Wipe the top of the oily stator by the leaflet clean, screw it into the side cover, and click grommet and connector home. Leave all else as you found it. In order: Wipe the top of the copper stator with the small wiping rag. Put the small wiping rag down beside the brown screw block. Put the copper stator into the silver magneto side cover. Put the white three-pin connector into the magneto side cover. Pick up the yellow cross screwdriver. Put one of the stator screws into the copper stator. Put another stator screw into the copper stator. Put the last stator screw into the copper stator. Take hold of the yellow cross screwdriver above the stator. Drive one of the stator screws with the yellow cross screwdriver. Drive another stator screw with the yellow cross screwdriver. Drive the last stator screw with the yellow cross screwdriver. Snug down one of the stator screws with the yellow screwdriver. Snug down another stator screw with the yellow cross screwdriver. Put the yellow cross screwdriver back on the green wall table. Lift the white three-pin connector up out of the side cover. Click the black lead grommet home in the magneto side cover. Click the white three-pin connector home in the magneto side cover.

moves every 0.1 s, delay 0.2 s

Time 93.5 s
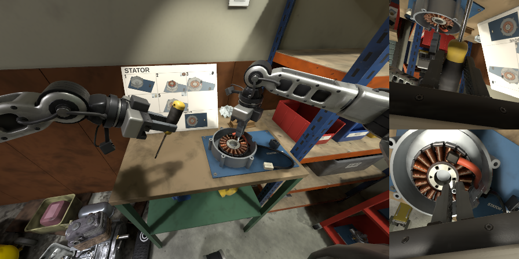C540 R541584340500600500568500573008e601537301 L483558324573555540452500588030e383533261 E486540

hold
hold
R501500500
R501497500
R500496500
hold
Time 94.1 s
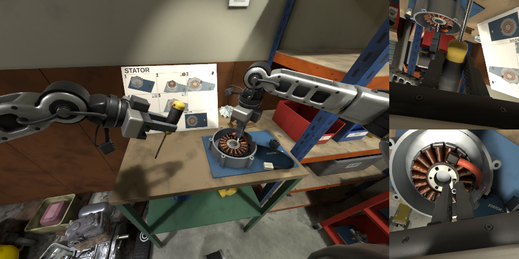C540 R541584340500600500568500573008e601537301 L483559324573555540452500588030e383533261 E486540

R500499500
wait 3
R501500499
R501502499
R501504500
R500506500
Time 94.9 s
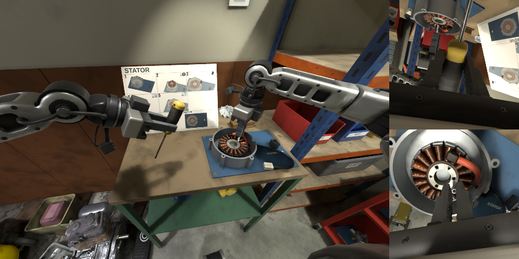C540 R541583340500600500568500573008e601537301 L483558324573555540452500588030e383533261 E486540

R500505500
hold
R500505500
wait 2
R500500500
R500497500
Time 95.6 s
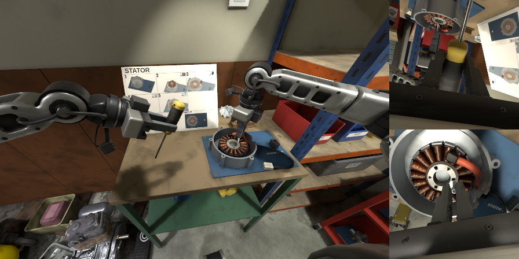C540 R541584340500600501568500573008e601538301 L483558324573555540452500588030e383533261 E486540

R500496500
hold
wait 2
R499499500
R498500501
R498502501
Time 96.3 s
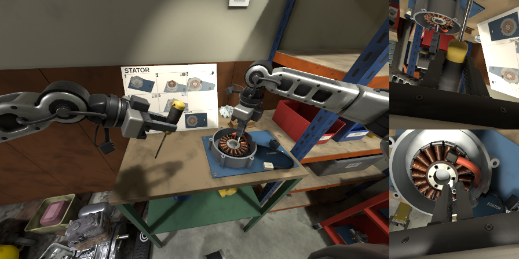C540 R541583340500600500568500573008e601537300 L483558324573555540452500588030e383533261 E486540

R499505501
R500505500
R500505500
hold
hold
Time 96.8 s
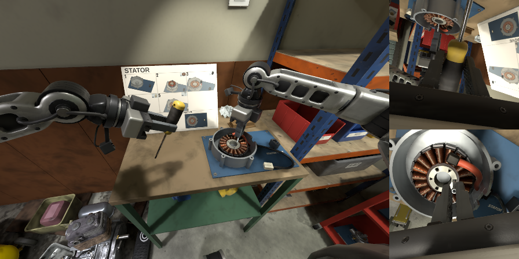C540 R540584341500600500568500573008e600538301 L483558324573555540452500588030e383533261 E486540

hold
R501507500
R501513500
R500516499
R500514499500504500500
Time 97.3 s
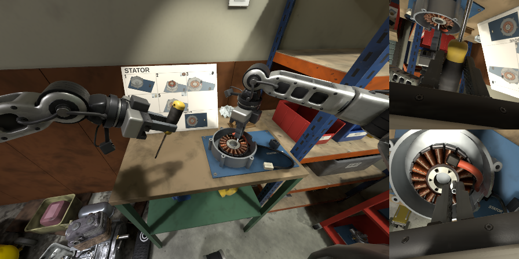C540 R540586341500600500568500573008e600538301 L483558324573555540452500588030e383533261 E486540

R500509500500523500500
R501503500500544500500
R500500500500554500500
R500500500500556500500
R500500500500557500500
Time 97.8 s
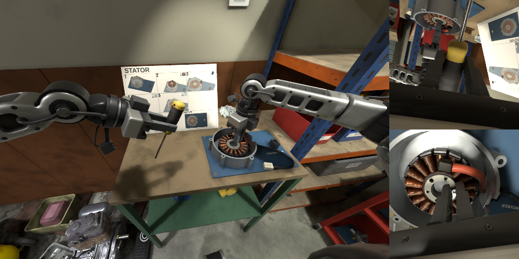C540 R541592340500600500588500547008e601541300 L483558324573555540452500588030e383533261 E486540

R500500499500557500500e500499500
R500500499500556500500
R500500499500556500500 L500500500
R499500499500557500500
R499500499500557500500
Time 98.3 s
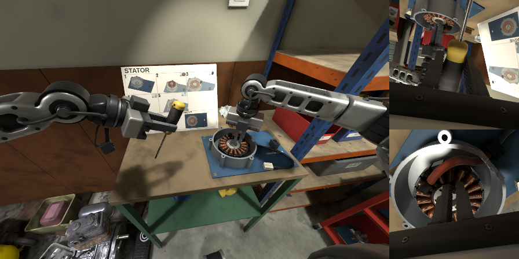C540 R541592340500600500586500448008e601541300 L483559324573555540452500588030e383533261 E486540

R499500499500556500500
R499500499500556500500
R498500499500557500500e499499501
R498500499501557500500
R498500500501556500500
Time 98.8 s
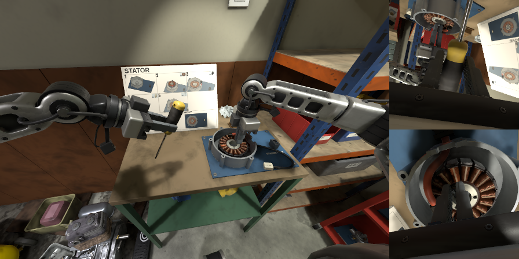C540 R541592340501600500499500400008e601543300 L483559324573555540452500588030e383533261 E486540

R498500500500556500500
R498500500500557500500
R498500500501557500500
R498500501501557500500
R498500501501556501500
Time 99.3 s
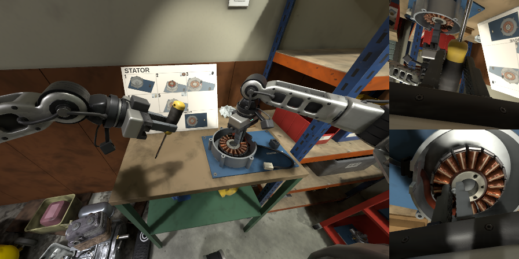C540 R541592340501600499413500450008e600543300 L483559324573555540452500588030e383533261 E486540

R498500501500556501500e500499500
R498500501500557500500
R498500501500557500500
R499500501501557500500
R499500502501556500500
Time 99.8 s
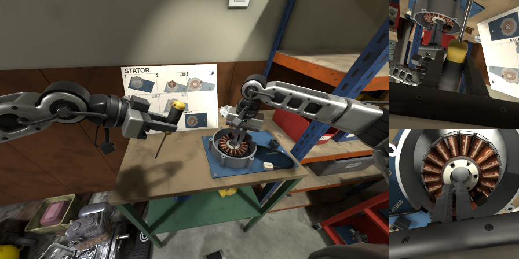C540 R540592340500600499413500549008e600544300 L483559324573555540452500588030e383533261 E486540

R499500502500556500500
R499500501500557500500
R500500501500553500500e499499501
R500500501500534500500
hold
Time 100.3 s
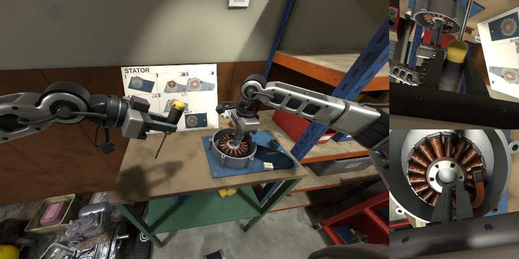C540 R540592340500600500498500600008e600545300 L483559324573555540452500588030e383533261 E486540

hold
hold
R500500500500500500512
hold
hold
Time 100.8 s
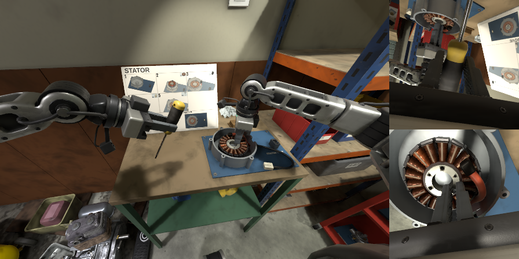C540 R540592340500600500527500596008e600545300 L483558324573555540452500588030e383533261 E486540

hold
R500492502500500500504
R499478504
R499473508500488500500
R499481511500467500500
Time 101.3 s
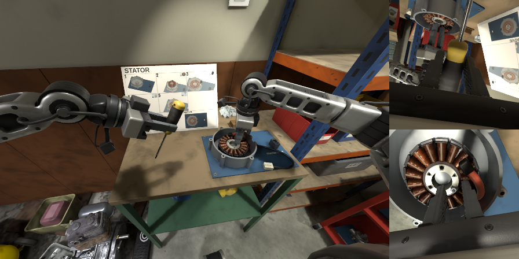C540 R540590341500600500528500596024e600544300 L483558324573555540452500588030e383533261 E486540

R498492514500452500500
R498497517500447500500
R498498519501446500500
R498499520501446500500
R499500520501446500500
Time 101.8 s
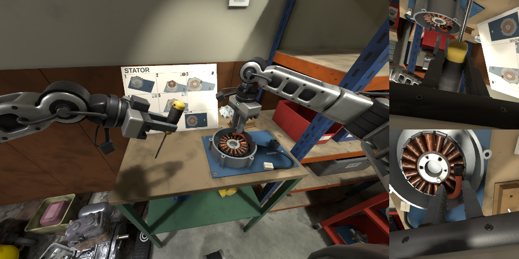C540 R539583348499600500459500591024e596542304 L483558324573555540452500588030e383533261 E486540

R500500520500445500500
R501499519500445500500
R502500519501446500500
R504501518501446500500
R506502517500446500500
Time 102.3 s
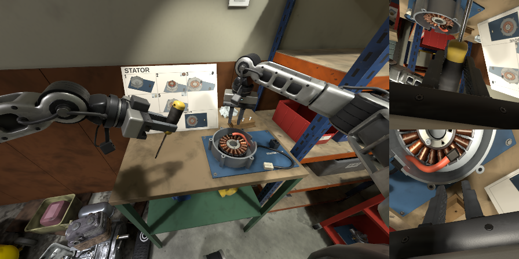C540 R539582358500600499401500516024e590540308 L483558324573555540452500588030e383533261 E486540

R508502516500446500500
R508502515501446500500
R509502514501445500500
R510502514500445500500
R511503514500446500500
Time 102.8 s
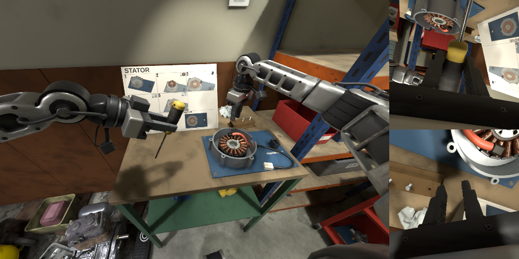C540 R543583367500600500432500426024e587539310 L483558324573555540452500588030e383533261 E486540

R512503513500446500500
R514504513500446500500
R515504513500446500500
R515504513500445500500
R515504513500445500500
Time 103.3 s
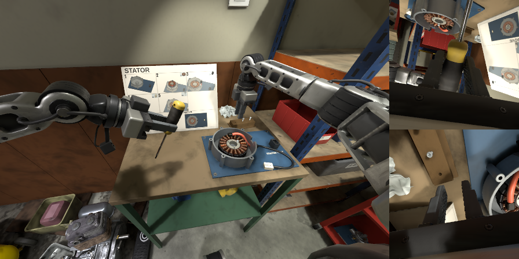C540 R550585374500600500525500403024e584538312 L483558324573555540452500588030e383533261 E486540

R514504513500446500500
R514504513500446500500
R513503511500452500500
R510502508500464500500
R506502505501478500500
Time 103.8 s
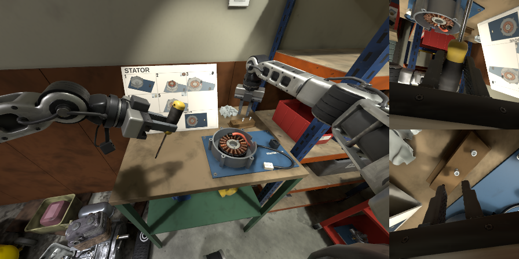C540 R557587381500600500594500467024e581537313 L483558324573555540452500588030e383533261 E486540

R503501502501490500500
R501500500500497500500
hold
hold
R500509499
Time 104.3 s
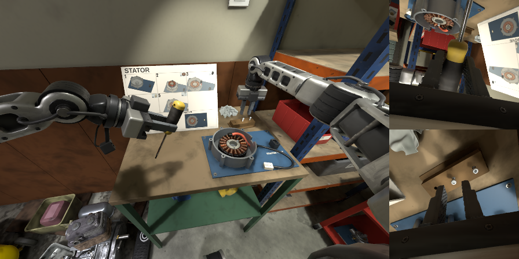C540 R560588383500600500600500494024e580537314 L483558324573555540452500588030e383533261 E486540

R500517498
R500519498
R500513499
R500507499
R500502500500500500476
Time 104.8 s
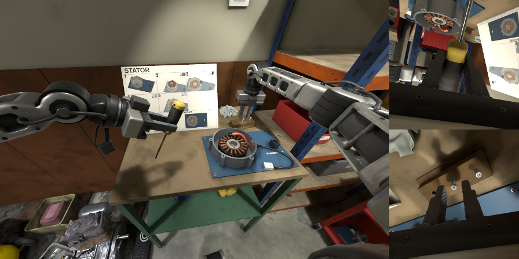C540 R559594382500600500600500494024e580539313 L483558324573555540452500588030e383533261 E486540

hold
hold
hold
R500498500
R500489500
R499479499
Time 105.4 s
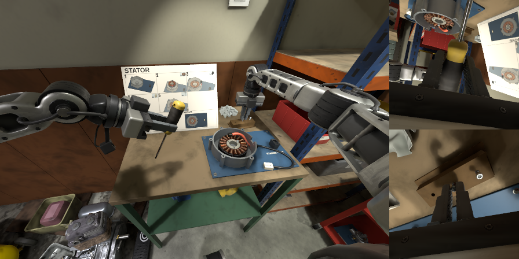C540 R560595382500600500600500494008e580540313 L483558324573555540452500588030e383533261 E486540

R494475495
R486477488
R474481479
R465484470
R461486465
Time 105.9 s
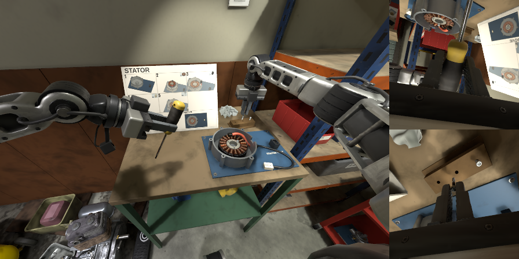C540 R557585380500600500600500494008e582536313 L483558324573555540452500588030e383533261 E486540

R462487463499497501500
R469491458499481501500
R477494452499464500500e516497491
R483497448499454500500
R486500451499452500500
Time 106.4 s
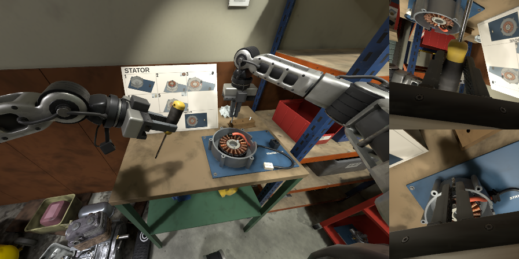C540 R538578361500600500600500505008e588536310 L483559324573555540452500588030e383533261 E486540

R491511465499457500500
R495519481499465500500
R498516493499479500500
hold
hold
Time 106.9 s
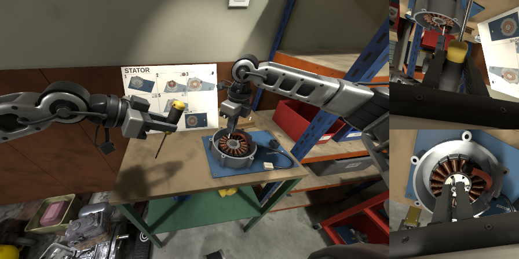C540 R532581341500600500568500573008e594537306 L483558324573555540452500588030e383533261 E486540

R500500500
hold
R501500500
R502500499
R502502499
R501504500
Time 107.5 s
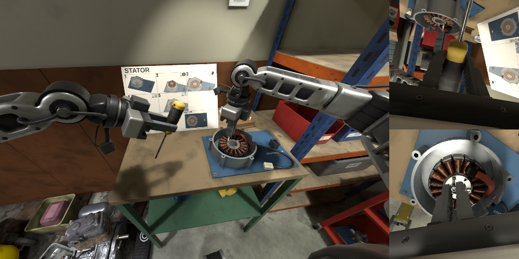C540 R532583340500600500563500577008e594537306 L483558324573555540452500588030e383533261 E486540

R500506500
R500505500
R500503500
hold
hold
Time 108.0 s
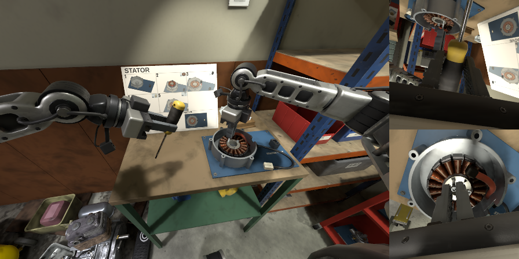C540 R532585340500600500563500577008e595538305 L483558324573555540452500588030e383533261 E486540

hold
R500506500
R500513500
R500516500
R499514501500503500500
R499509501500523500500
